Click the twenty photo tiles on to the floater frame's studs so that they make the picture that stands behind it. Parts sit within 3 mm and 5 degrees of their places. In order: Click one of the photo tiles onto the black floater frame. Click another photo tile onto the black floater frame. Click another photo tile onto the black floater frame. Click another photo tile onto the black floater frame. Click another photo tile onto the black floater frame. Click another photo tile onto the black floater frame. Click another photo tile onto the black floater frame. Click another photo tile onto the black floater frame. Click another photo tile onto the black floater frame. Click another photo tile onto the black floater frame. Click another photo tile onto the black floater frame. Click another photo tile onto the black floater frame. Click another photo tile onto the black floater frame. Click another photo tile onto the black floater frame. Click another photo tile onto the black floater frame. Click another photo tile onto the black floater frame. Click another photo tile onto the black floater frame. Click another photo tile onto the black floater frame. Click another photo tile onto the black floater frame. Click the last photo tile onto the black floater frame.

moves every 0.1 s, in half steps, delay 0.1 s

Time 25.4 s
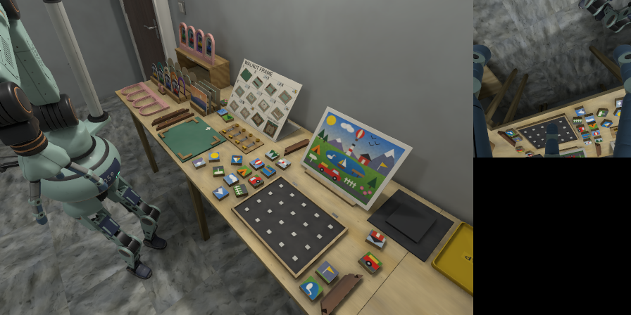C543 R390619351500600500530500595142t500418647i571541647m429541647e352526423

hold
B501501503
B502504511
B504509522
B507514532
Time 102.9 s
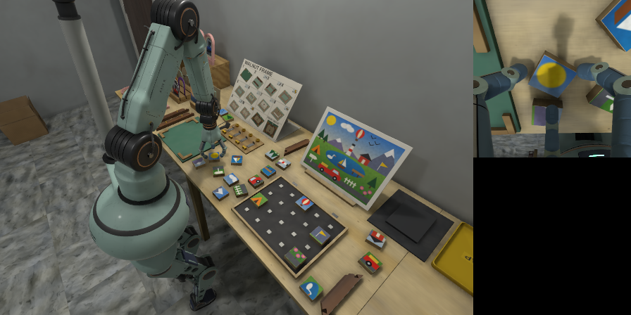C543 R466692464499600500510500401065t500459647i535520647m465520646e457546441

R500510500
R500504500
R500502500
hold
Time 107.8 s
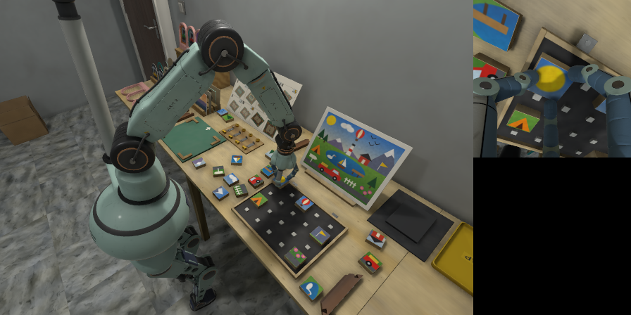C543 R538686417499600500560500420043t500474646i528513647m472514647e488554408

hold
hold
R502508499
R501516497
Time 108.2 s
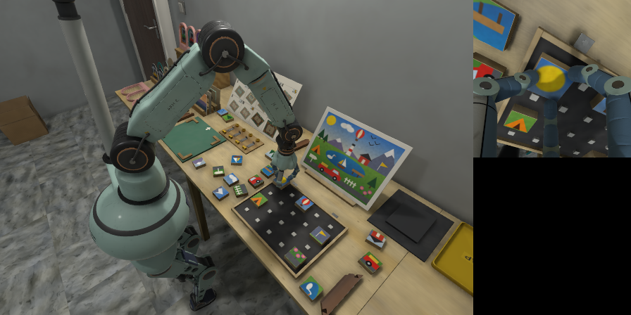C543 R539687417500600500561500420043t500474646i528513647m472514647e489554408

R502518499
R500514500
R500512500
R500512500
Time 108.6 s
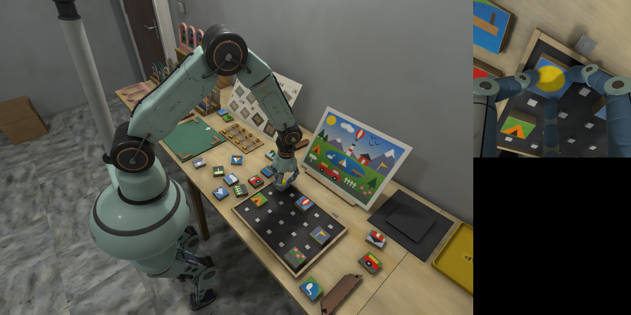C543 R539690417500600500560500420043t500474646i528513647m472514647e490556408

R500516500
R500518500
R498522501
R498526501
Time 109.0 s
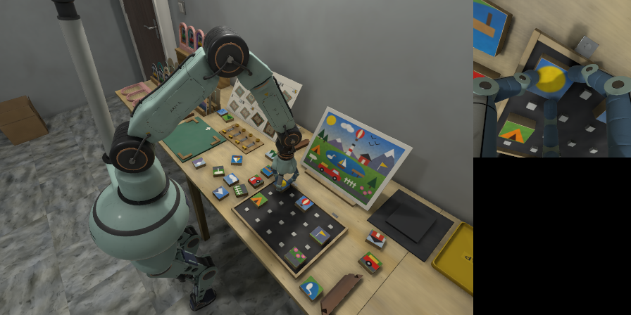C543 R539692417500600500560500420042t500474645i528513647m472513647e492557409

R499526498
hold
R500516500
R500504500
R498500501
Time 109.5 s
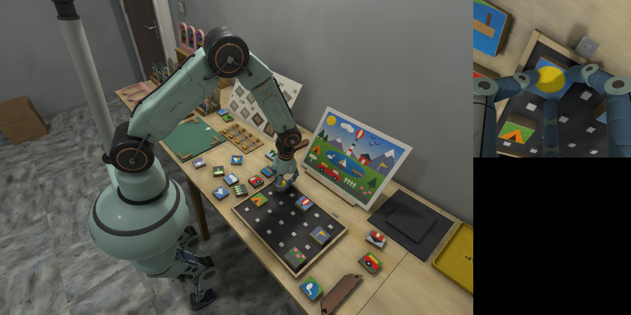C543 R539692417500600500560500420043t500474645i528513647m472513646e492558409

R498496501
hold
R500496500
Ri486495495
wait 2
Rt500503499i488496496m512496496
Rt500496500i496501498m504501498
R500496500t500488501i504506499m495506499
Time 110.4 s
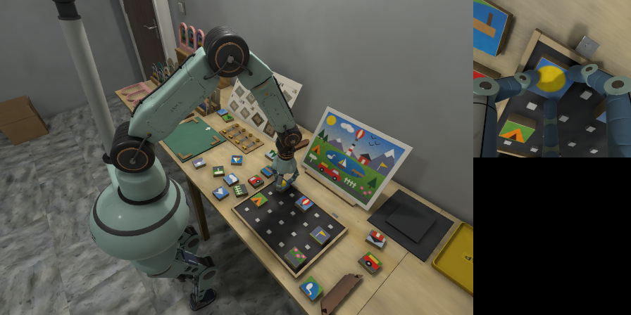C543 R539692417500600500561500420042t500474645i528513647m472513647e491557409

Rt500485502i508507500m492507500
R499498498t500488501i509507500m492508500
Ri506504500m495504500
Rt500498500m498501500
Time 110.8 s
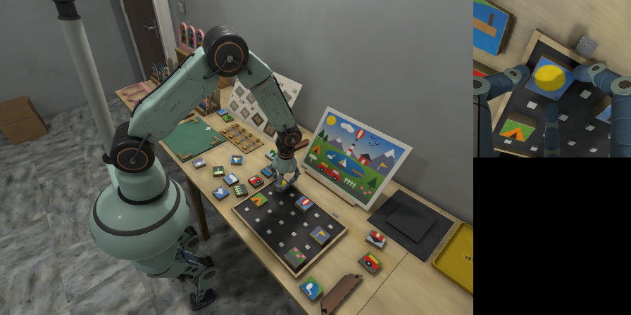C543 R539691417500600500560500420062t500461647i534519647m466519647e491557408

hold
R500498500
R500496500
R500488500i499500500
R500476500
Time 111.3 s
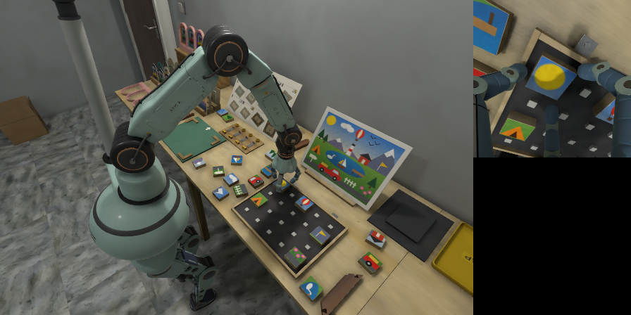C543 R539691417500600500561500420067t500459647i536521646m464520646e491556408

R480468506
R445468516500502500500
R417480523500504500500
R405494526501506502500
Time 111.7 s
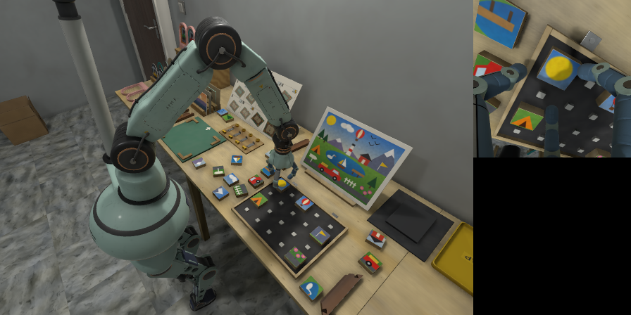C543 R533685418500600500560500420066t500459647i535521646m464520646e485551409

R413506524501506502500
R439514517
R461514512
R480510506
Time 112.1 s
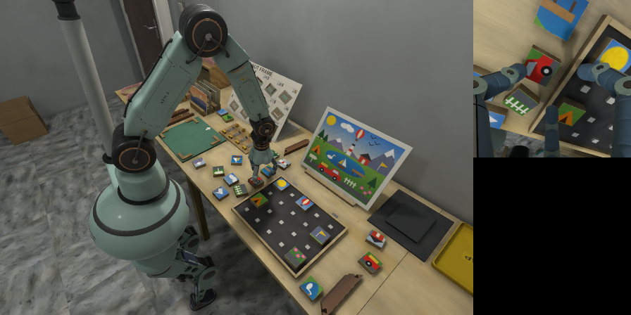C543 R516685423500600500557500418066t500459647i535521646m464520647e478545412

R492504502
R498502501500502500500
hold
hold
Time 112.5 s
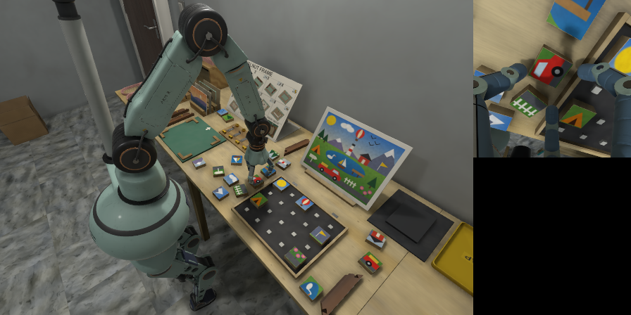C543 R513687424500600500557500418066t500459647i535521646m464520647e478545413

hold
R500514504
R498530508500502500500
R498532505
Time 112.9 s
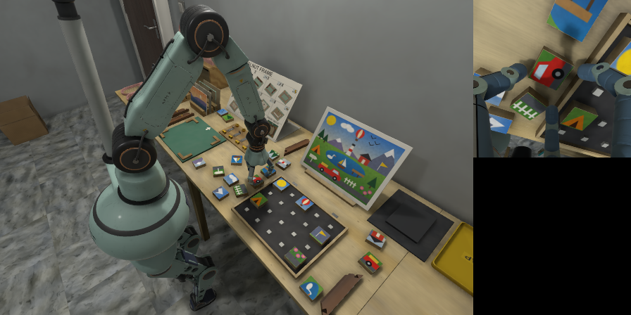C543 R513689425500600500556500417066t500459647i535521646m464520647e479546413

R499526503
R500518500
R500512500
hold
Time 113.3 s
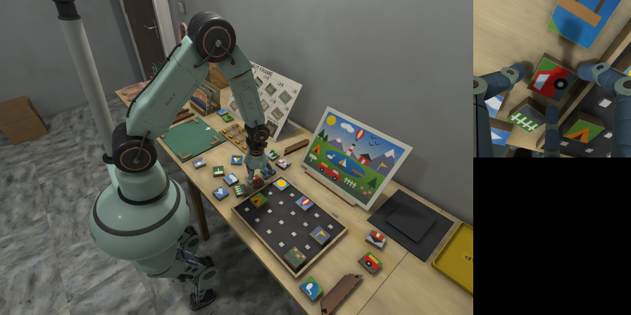C543 R513694425500600500556500417066t500459647i535521646m464520647e483550415

hold
Rt500506500i495497500m505497500
Rt500512500i490494500m510494500
Rt500512500i490494500m510494500
Rt500502500i497498500m504498500
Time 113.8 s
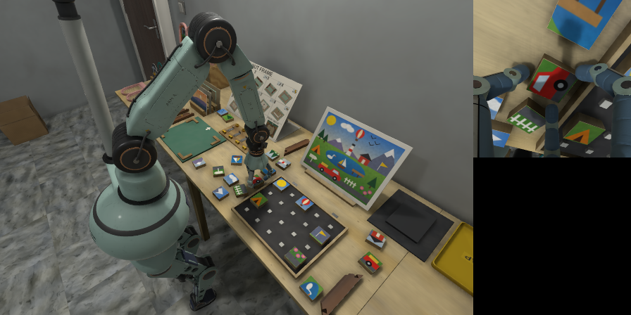C543 R513694425500600500556500417057t500464647i532519646m468518647e483551415

Rt500503499i496497499m505498499
Rt500506498i491495497m509496497
Rt500509497i489494496m511494496
hold
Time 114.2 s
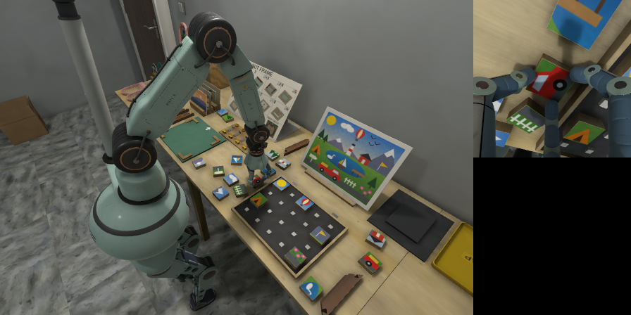C543 R513694425500600500556500417046t500471646i528515647m472515647e483551415

hold
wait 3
R500498500
hold
R500496500
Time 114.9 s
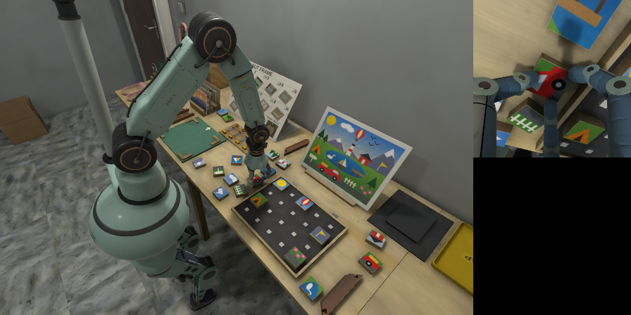C543 R513694425500600500556500417043t500474645i528514646m472514646e483551415

R500490500
R500482500
R500474500
R500466500
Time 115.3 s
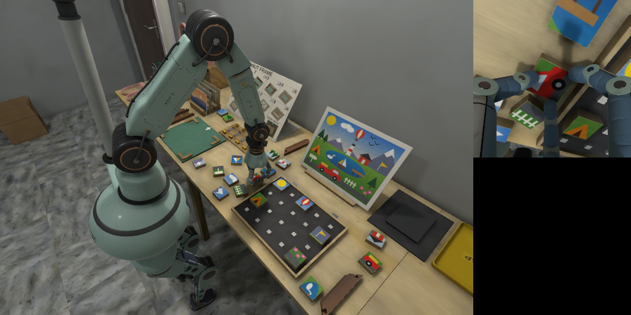C543 R513691425500600500556500417043t500474645i528514646m472514646e482549415

R500472500
R500480500
R500488500
hold
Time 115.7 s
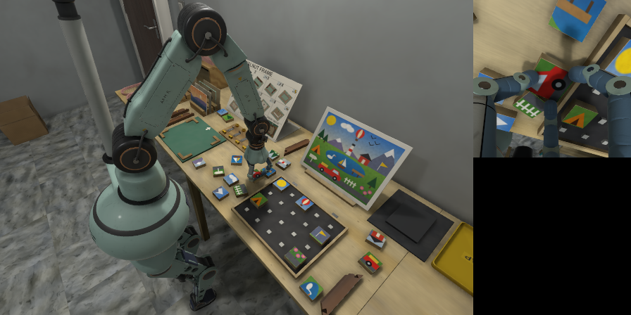C543 R513686425500600500556500417043t500474645i528514646m472514646e478545413

hold
R500500500
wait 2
R502496483500512500500
R505492463500526500500
R509488441500542500500
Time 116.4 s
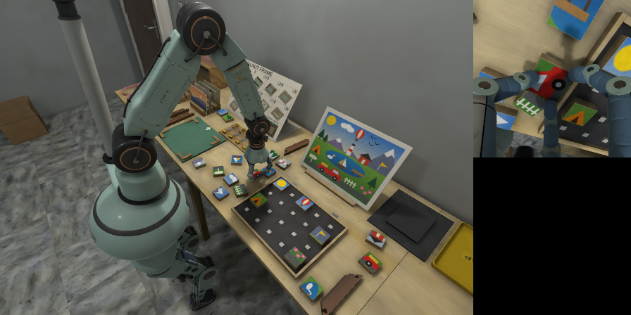C543 R513685424500600500553500415043t500474645i528514646m472514646e477544412

R511486422500556500500
R512488408500566500500
R513492400500572500500
R514496395500576500500
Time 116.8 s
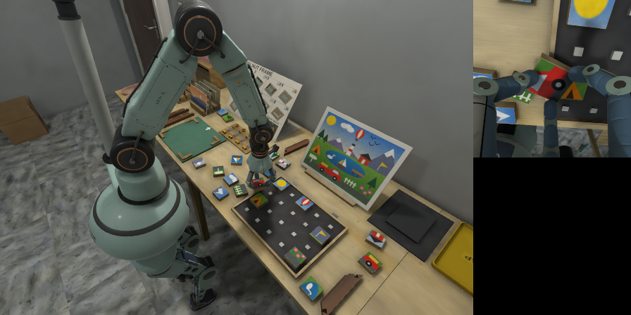C543 R515682408500600500516500401043t500474645i528514646m472514646e477542404

R514500395498576501500
R514504395498574501500
R514508398498572501500
R511512406500566500500
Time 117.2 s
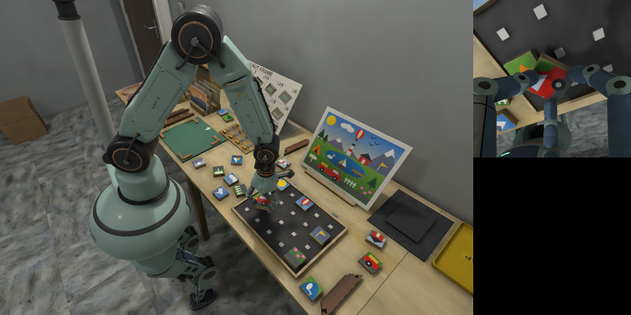C543 R518682386500600501461500408043t500474645i528514646m472514646e479543392

R510516420497558499500
R508516439497544499500
R505514459498530501500
R503508476500518500500
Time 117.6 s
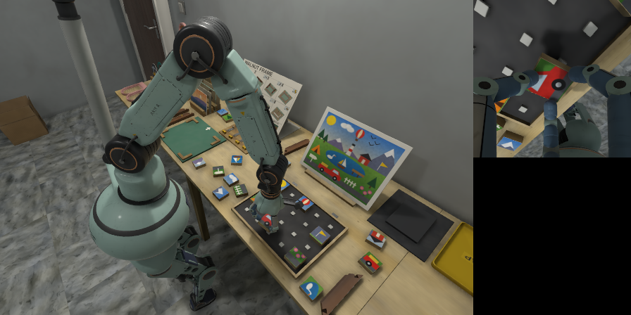C543 R520685368500600500425500433043t500474645i528514646m472514646e482546382

R501504488499508498500
hold
R500500500
hold
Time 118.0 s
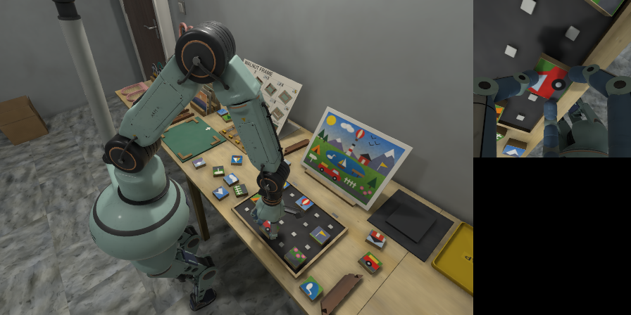C543 R520686365500600500420500440043t500474645i528514646m472514646e483547380

hold
R501510502
R501518502500502500500
R501518502
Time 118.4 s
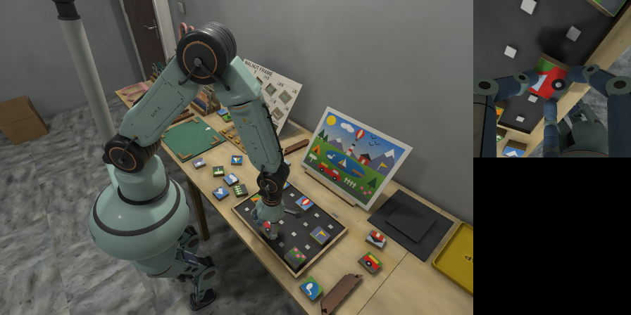C543 R520688365500600500420500440043t500474645i528514646m472514646e484547380

R501512502
R500512500
R500512500
R500516500
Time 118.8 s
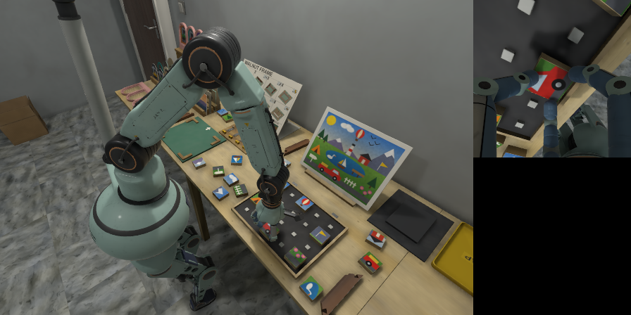C543 R520691365500600500419500441043t500474645i528514646m472514646e486550380

R500518500
R500520500
R500526500
R500526500
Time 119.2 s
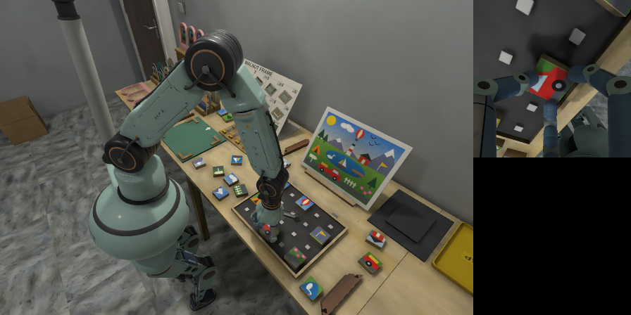C543 R521692365501600500419501441043t500474644i528514646m472514645e488551379

R500524500
R500514500
R500504500
R500498500
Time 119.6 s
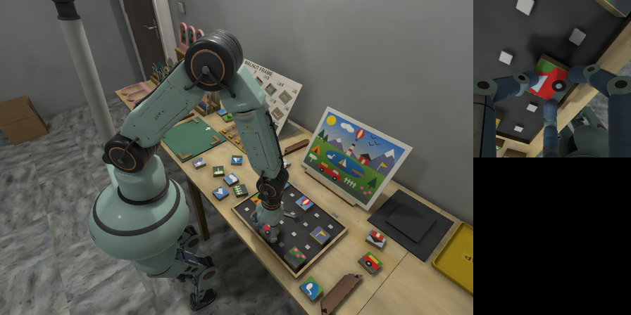C543 R521692365501600500420501441043t500474644i528514645m472514645e488551379

R500494500
hold
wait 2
R500496500t500502499i491497497m510497497
Rt500495501i497501499m503501499
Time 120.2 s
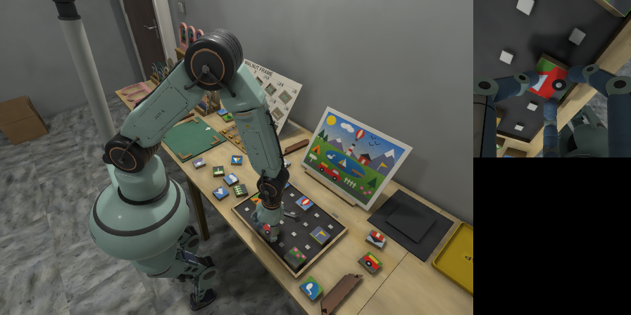C543 R521692365500600500419500441043t500474645i528514646m472513646e487551380

R500496500t500487501i505505500m495506500
Rt500484502i507507500m493507500
Rt500489501i508507501m492507501
Ri505504501
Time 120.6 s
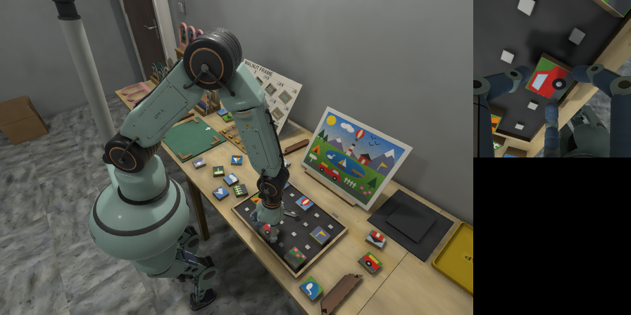C543 R521691365500600500419500441059t500462646i532518646m468518646e487550380

Rm498501500
Ri501500500
R500498500
R500494500
R500486500
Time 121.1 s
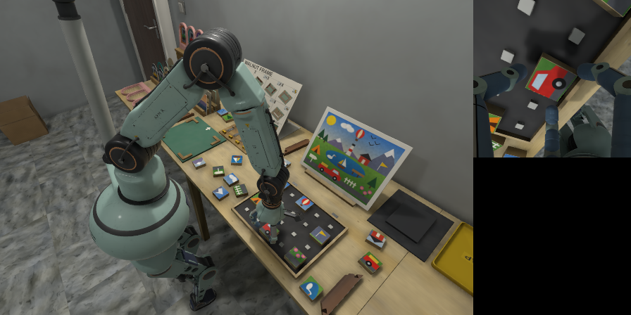C543 R521691365500600500420500441066t500459646i536521647m465520646e487550380

R500476500
R505472518
R513478550501498502500
R523484583
